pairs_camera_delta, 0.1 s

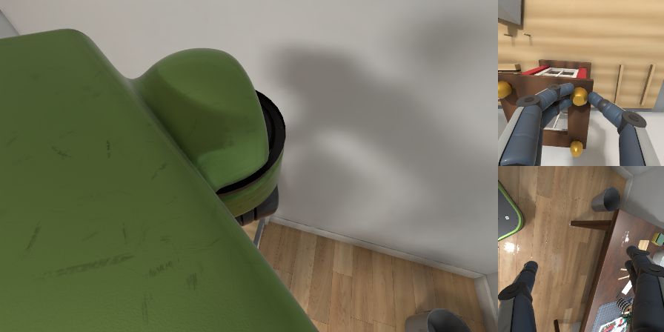R 406 717 579, 43 51 75, 90 -28 -33, 126, tips 0 -75 146, 12 74 147, -12 74 147. L -311 -107 1038, 4 59 80, -92 -29 26, 21, tips 0 19 145, 12 -19 147, -12 -20 147. Base. Head 68 55. Camera 998, 0 -58 -82

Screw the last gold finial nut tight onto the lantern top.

R: position x=+0 y=+0 z=+0 rotation rx=+0.0 ry=-0.1 rz=+0.0 index index_x=+0 index_y=+0 index_z=+0 middle middle_x=+0 middle_y=+0 middle_z=+0 | L: position x=-1 y=+1 z=-2 rotation rx=+0.2 ry=-24.0 rz=-32.8 grip=-1 thumb thumb_x=+0 thumb_y=-2 thumb_z=+0 index index_x=+0 index_y=+0 index_z=+0 middle middle_x=+0 middle_y=+1 middle_z=+0 | base forward=+0 left=+0 turn_left=+0.0
